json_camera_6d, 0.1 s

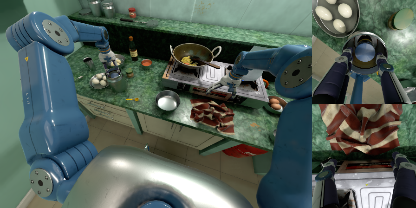R 400 -61 660, 0 55 84, -95 -26 18, 126, tips 0 -75 146, 12 74 147, -12 74 147. L -298 -222 730, -4 56 83, 93 -29 24, 58, tips 0 39 156, 12 -36 158, -12 -36 158. Camera 1465, -1 -54 -84
{"right": {"position": [0.400, -0.061, 0.660], "rotation": [-0.315, 0.796, -0.516, -0.949, -0.262, 0.176], "gripper": 0.126, "thumb": [0.000, -0.075, 0.146], "index": [0.012, 0.074, 0.147], "middle": [-0.012, 0.074, 0.147]}, "left": {"position": [-0.298, -0.222, 0.730], "rotation": [-0.370, -0.779, 0.506, 0.928, -0.286, 0.238], "gripper": 0.058, "thumb": [0.000, 0.039, 0.156], "index": [0.012, -0.036, 0.158], "middle": [-0.012, -0.036, 0.158]}}

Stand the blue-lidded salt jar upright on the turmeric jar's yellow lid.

{"right": {"position": [0.400, -0.061, 0.660], "rotation": [-0.315, 0.797, -0.515, -0.949, -0.262, 0.176], "gripper": 0.126, "thumb": [0.000, -0.075, 0.146], "index": [0.012, 0.074, 0.147], "middle": [-0.012, 0.074, 0.147]}, "left": {"position": [-0.298, -0.238, 0.705], "rotation": [-0.370, -0.779, 0.507, 0.928, -0.285, 0.240], "gripper": 0.059, "thumb": [0.000, 0.040, 0.156], "index": [0.012, -0.036, 0.158], "middle": [-0.012, -0.036, 0.157]}}
